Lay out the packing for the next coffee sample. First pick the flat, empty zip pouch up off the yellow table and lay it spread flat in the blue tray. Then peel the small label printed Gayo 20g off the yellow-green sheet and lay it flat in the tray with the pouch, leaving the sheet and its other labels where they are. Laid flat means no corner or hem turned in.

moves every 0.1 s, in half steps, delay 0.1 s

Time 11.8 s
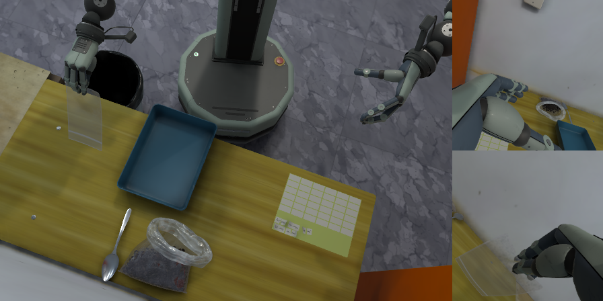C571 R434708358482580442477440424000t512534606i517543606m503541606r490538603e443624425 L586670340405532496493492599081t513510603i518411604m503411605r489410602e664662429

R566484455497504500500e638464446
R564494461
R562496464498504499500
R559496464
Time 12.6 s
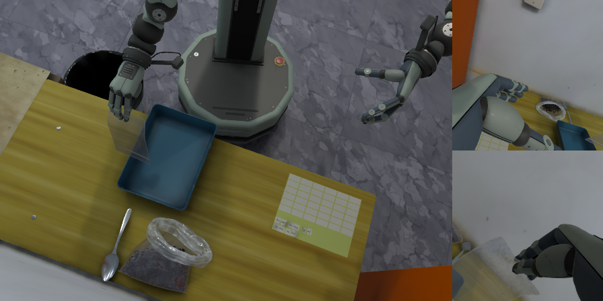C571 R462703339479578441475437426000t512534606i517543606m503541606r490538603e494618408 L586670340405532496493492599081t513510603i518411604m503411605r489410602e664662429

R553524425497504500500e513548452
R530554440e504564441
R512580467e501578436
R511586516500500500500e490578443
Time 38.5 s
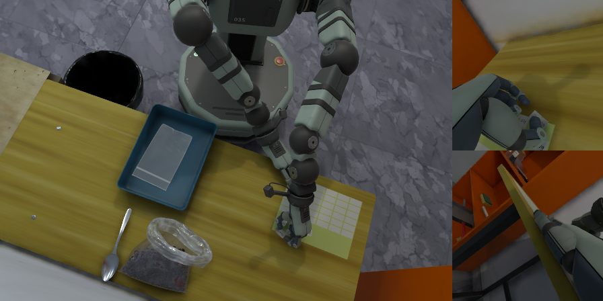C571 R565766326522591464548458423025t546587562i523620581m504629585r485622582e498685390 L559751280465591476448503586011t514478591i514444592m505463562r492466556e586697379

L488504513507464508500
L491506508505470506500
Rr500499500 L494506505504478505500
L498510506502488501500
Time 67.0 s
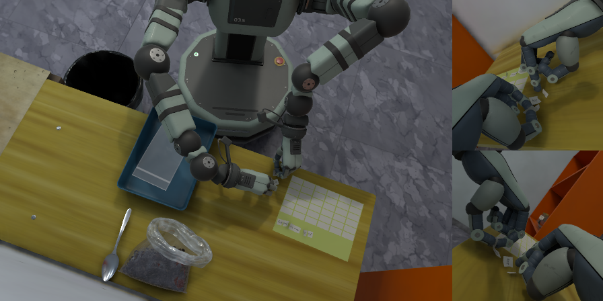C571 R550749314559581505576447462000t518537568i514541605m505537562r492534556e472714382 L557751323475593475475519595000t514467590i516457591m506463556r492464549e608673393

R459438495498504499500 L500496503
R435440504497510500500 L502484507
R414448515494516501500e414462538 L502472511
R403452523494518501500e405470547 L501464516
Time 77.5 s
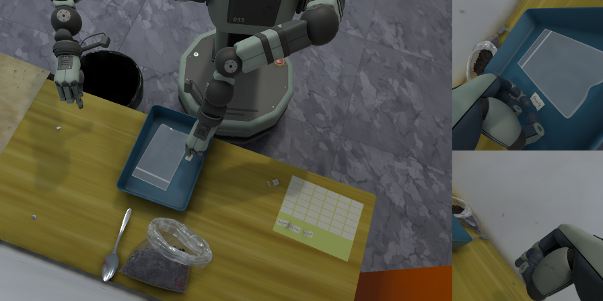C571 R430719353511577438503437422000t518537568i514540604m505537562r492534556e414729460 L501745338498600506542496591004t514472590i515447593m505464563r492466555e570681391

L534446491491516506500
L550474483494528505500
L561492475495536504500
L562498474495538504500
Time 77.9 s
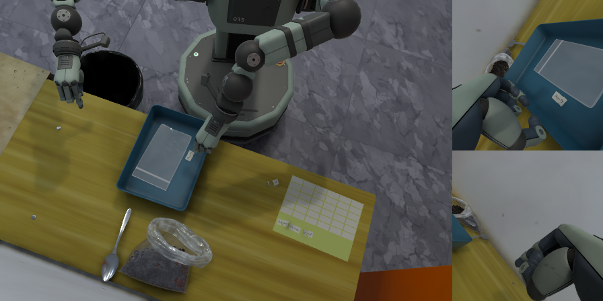C571 R430718353511577438503437422000t518537568i514540604m505537562r492534556e414729460 L509736335496600500555503583008t514476590i515446591m505464563r492466555e581675392

L564498475495538504500
L564498475493536502500
L564498475493536502500
L564500475495536504500e557526487
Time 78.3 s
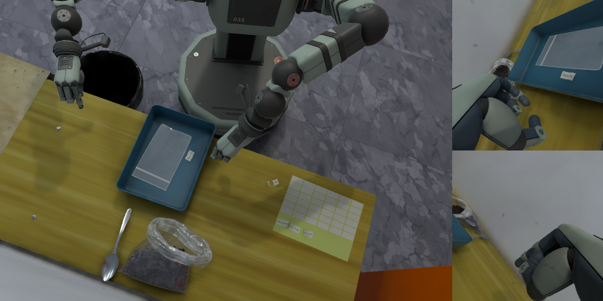C571 R430719353511577438503437422000t518537568i514540604m505537562r492534556e414729460 L522736330494600497576507565008t514476590i515445591m505464563r492466555e597677389

L562504474495536504500
L561508475495536504500
L560516477497532498500
L561520475498526493500
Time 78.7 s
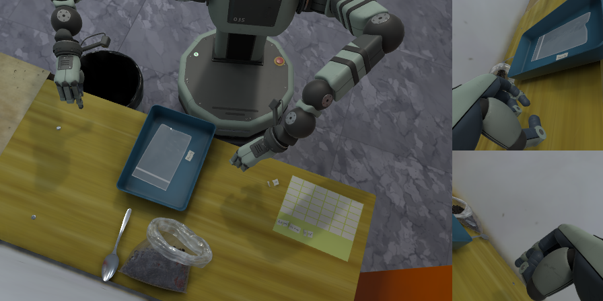C571 R430719353511577438503437422000t518537568i514540604m505537562r492534556e414729460 L535737324491599496590510543008t514476590i515445591m505464563r492466555e608681387

L561526475498522493500
L562530474498522493500
L561534475499522492500
L558536476499522492500
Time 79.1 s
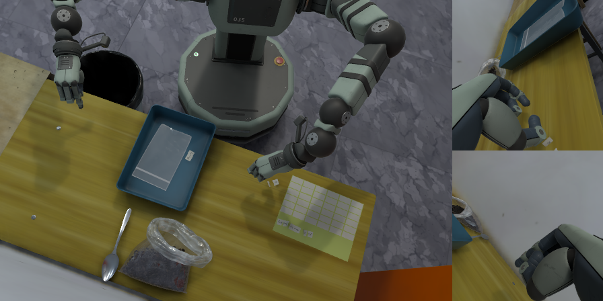C571 R430719353511577438503437422000t518537568i514540604m505537562r492534556e414730460 L548743319495600496596506527008t514476590i515445591m505464563r492466555e610685386

L550532480499518492500
L542524484498514493500
L525512494498508496500
hold
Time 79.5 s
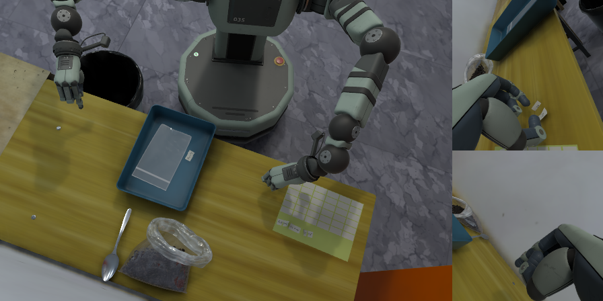C571 R430719353511577438503437422000t518537568i514540604m505537562r492534556e414730460 L558750315500600495599500515008t514476590i515445591m505464563r492466555e609689384

hold
L502498501500500500500
hold
L502500501
L502502501
L500510503499500502500
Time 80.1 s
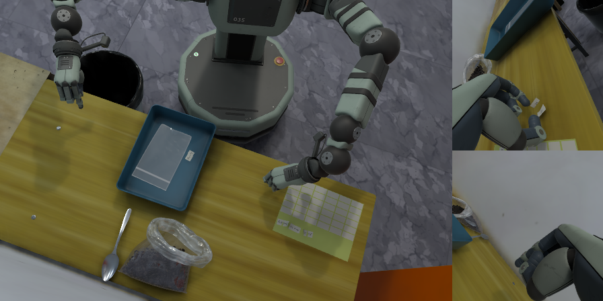C571 R430719353511577438503437422000t518537568i514540604m505537562r492534556e414730460 L558750315501600495599500514008t514476590i515445591m505464563r492466555e609689383

L500518503499500504500
L502518501
L502516501
L502512501
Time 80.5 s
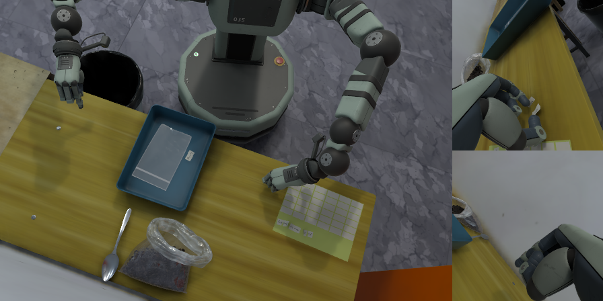C571 R430719353511577438503437422000t518537568i514540604m505537562r492534556e414730460 L558753315499600495599502514008t514476590i515445591m505464563r492466555e610691383

L500510503
L502506501
hold
hold
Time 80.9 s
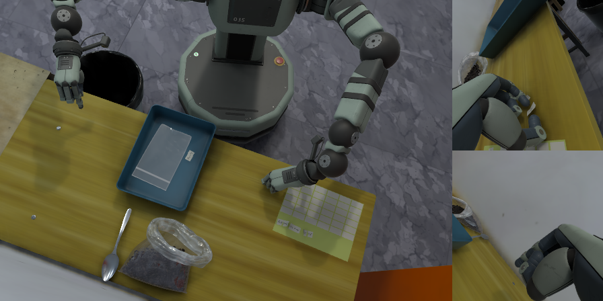C571 R430719353511577438503437422000t518537568i514540604m505537562r492534556e414730460 L558755314499600495599502514008t514476590i515446591m505464563r492466555e610692382

L499500502501500496500t500498500i500501500
L496502502502500491500t500499500
L494502501502500484500t500498499i500502499m500500498r500500498
L493502502502500477500t500498499i500501500m500500497
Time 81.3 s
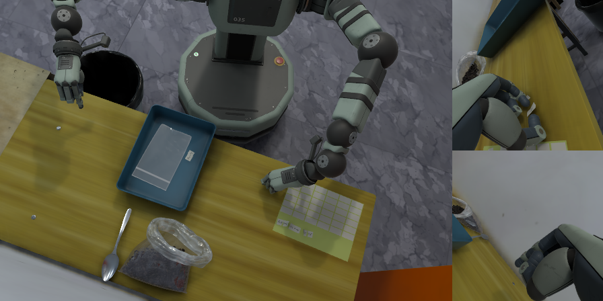C571 R430719353511577438503437422000t518537568i514540604m505537562r492534556e414730460 L557755314502600495599499514007t515475590i515447591m505464563r492466555e608691382

L493500502503500480500r500500497
L494500501502500487500m500500498
Li500499501m500500498r500499498
L499502502500500500500t500499500
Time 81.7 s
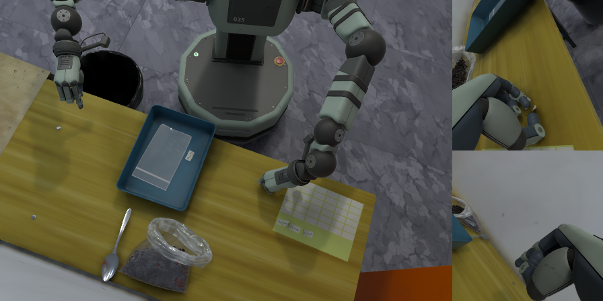C571 R430719353511577438503437422000t518537568i514540604m505537562r492534556e414730460 L556755314515599497598486514003t515473589i515450589m505464560r492466552e600689382

L499502502499500504500i500499501m500499498
Lt500499500
Lt500499500i499499502
L499500504499500502500
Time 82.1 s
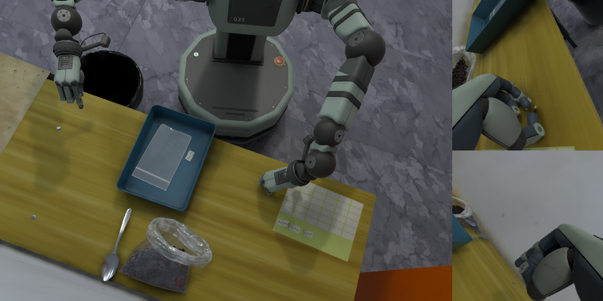C571 R430719353511577438503437422000t518537568i514540604m505537562r492534556e414729460 L556755314513599497598487514002t515472589i516451589m505463557r492465551e600690382

Lt500499500
L500500503t500498500i500499501
Li500500501
L500500503500500503500t500498500r500500499
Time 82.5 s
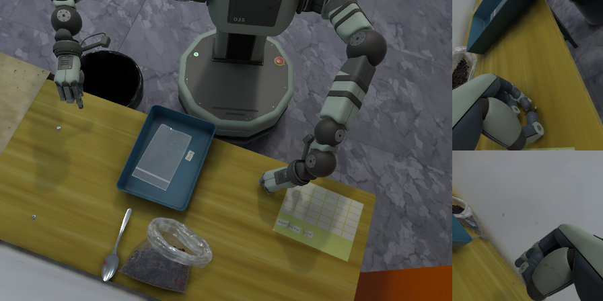C571 R430719353511577438503437422000t518537568i514540604m505537562r492534556e414730460 L556755314513599497598488514001t515471590i516452590m505463557r492465551e601689382

L500500503501500506500t500498500i500501501m500500499
L502500501500500507500
Lt500498499r500500499
L502500504498500503500i500501500
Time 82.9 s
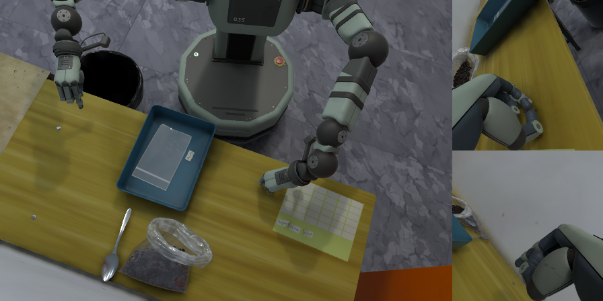C571 R430719353511577438503437422000t518537568i514540604m505537562r492534556e414730460 L556755314509600497599492514000t515469590i516453590m505463556r492465550e602690382

hold
L502498501500502503500t500499500
Lt500499500
L502500501
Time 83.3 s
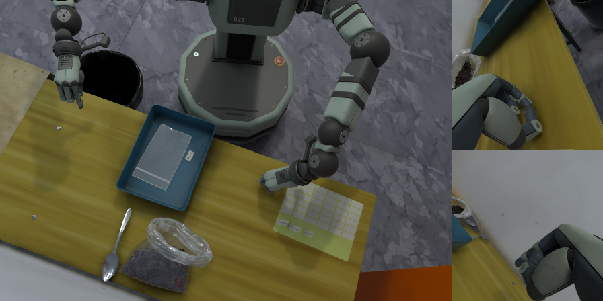C571 R430719353511577438503437422000t518537568i514540604m505537562r492534556e414730460 L555755314507600496599493514000t515467589i516453590m505463556r492465550e603690382

Lt500499500i500501500
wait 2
Lt500499500
L502498501i500501500
L502496501499500502500
L502492501499498504500
L504486501498496506500t500499500i500501500
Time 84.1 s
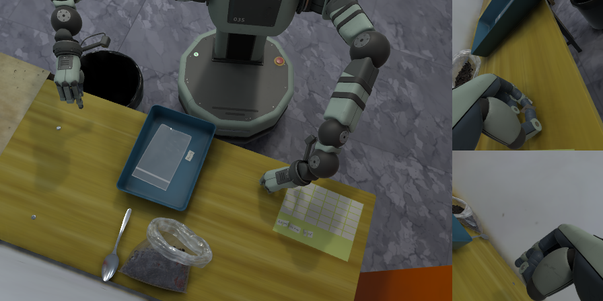C571 R430719353511577438503437422000t518537568i514540604m505537562r492534556e414729460 L555755314507600496599493514000t515466589i516454590m505463556r492465550e604690382

L503480500498492509500
L504476498497482510500
L505474496498476509500i500502500
L504482498498484506500
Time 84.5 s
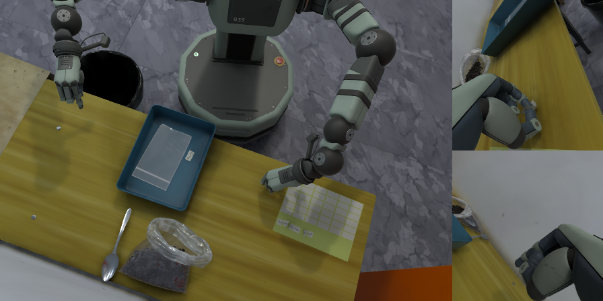C571 R430719353511577438503437422000t518537568i514540604m505537562r492534556e414730460 L556752314502600495598499521000t515466589i516454591m505463556r492465550e608689383

Lt500498500
hold
L502498501i500502499
L502498501500498500500
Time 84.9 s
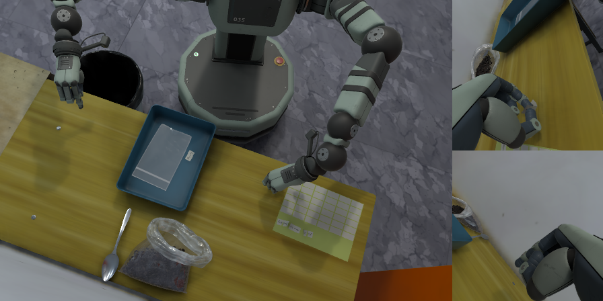C571 R430719353511577438503437422000t518537568i514540604m505537562r492534556e414730460 L556749313499600494596502527000t515466590i516455591m505463556r492465550e610688384

L501498498502492501500
L502496494500484503500
L504496488501474506500e511508498
L505494486502466507500e513508500
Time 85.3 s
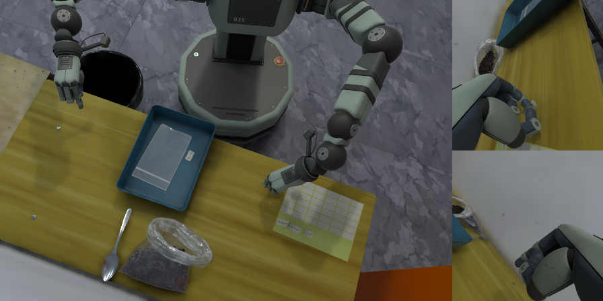C571 R430719353511577438503437422000t518537568i514540604m505537562r492534556e414730460 L556749312499600495593503535000t515465590i516455591m505463556r492465550e610688384

L505496486502462507500e510506500
L505494484502460507500t500498499
L503492482502462507500
L503494482502462507500
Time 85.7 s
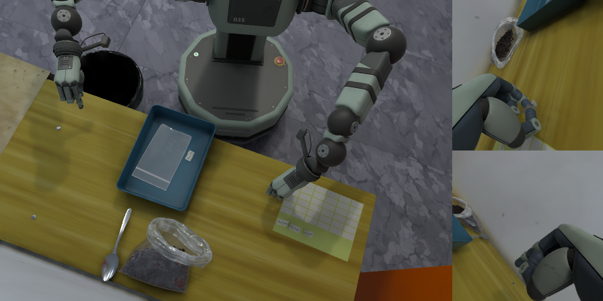C571 R430719353511577438503437422000t518537568i514540604m505537562r492534556e414730460 L556748308495600496580507560000t515465590i516455591m505463556r492465550e613689384

L504494485501462508500
L504494485501462508500
L505496484502462507500
L505496484502462507500
